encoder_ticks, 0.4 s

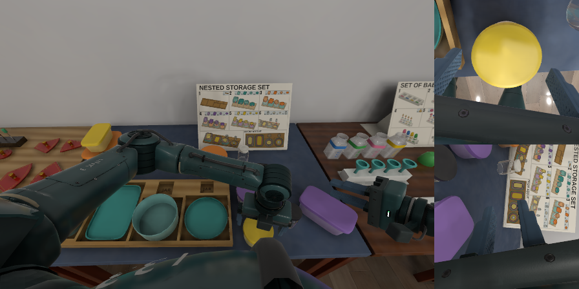R joints 59 81 -88 117 -31 14 6, 439 -217 192, 52 74 -42, 24 35 91, 27. L joints 66 9 -93 100 66 -87 91, 342 -43 82, -1 -1 -100, -1 -100 1, 104. Torso joints 421. Base. Head 15 43. Camera 109 21 594, 71 19 -68, 25 -97 0
2722,2971,1045,3384,1699,2205,2119,27,2803,2153,990,3181,2802,1061,3085,104,421,0,0,2048,2216,2538

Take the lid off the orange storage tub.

2724,2972,1044,3385,1697,2206,2121,27,2820,2154,1003,3196,2821,1043,3092,104,421,0,0,2048,2216,2538
